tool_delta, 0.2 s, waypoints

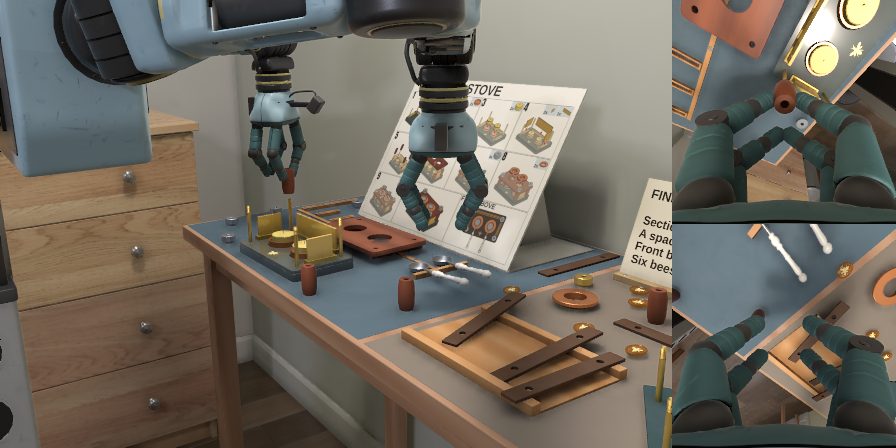R 128 235 861, 0 100 0, 98 0 -20, 33, tips 19 -25 131, 19 25 131, -19 24 131, -19 -24 131. L -105 231 1170, 0 100 0, -47 0 -89, 15, tips 19 16 130, 19 -15 130, -19 -6 127, -19 6 127. Base. Camera 1179, -1 27 96, 100 3 0

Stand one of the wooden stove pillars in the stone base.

R500500500500500500501t500500500i500501500m500500500r500500500 L501499513500500500486t500489496i500519492m500508496r500492496 B500500500
